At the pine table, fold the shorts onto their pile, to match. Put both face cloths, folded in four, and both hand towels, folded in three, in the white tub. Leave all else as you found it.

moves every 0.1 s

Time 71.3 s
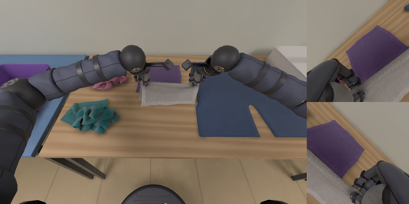C552 R546607359500600499490501600000t518544622i522559626m503557625r487552622l473554609e616573292 L493607359500600500490500401001t516457622i520442625m504442625r487448622l472447609e414571311 E500552

hold
hold
hold
hold
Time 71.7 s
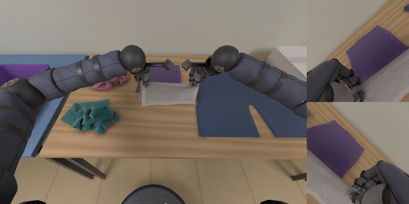C552 R546607359500600499490501600000t518544622i522559626m503557625r487552622l473554609e615573292 L493607359500600500490500401001t516457622i520442625m504442625r487448622l472447609e414571311 E500552

hold
hold
hold
R496500492499500500500 L496500493e496496499
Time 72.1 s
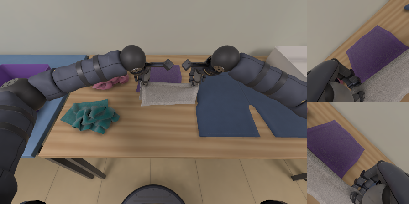C552 R546607359500600499490501600000t518544622i522559626m503557625r487552622l473554609e615573292 L493607359500600500490500401001t516457622i520442625m504442625r487448622l472447609e414571311 E500552

R493500484 L492500484499499500500
R490500477499500500500 L489500477
R488500473499500500500 L489501473498500500500
R489501473498500500500 L490501473
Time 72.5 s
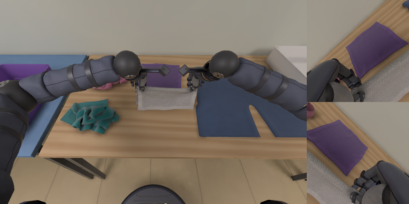C552 R542607350500600498490502600000t518544622i522559626m503557625r487552622l473554609e616574291 L489607350500600498491498400001t516457622i520442625m504442625r487448622l472447609e409571308 E500552

R491502475 L492502475498500500500
R493502478498500500500 L493503478497500500500
R494503481497500500500 L494504481497500500500
R496508483495500500500 L496509484496500500500
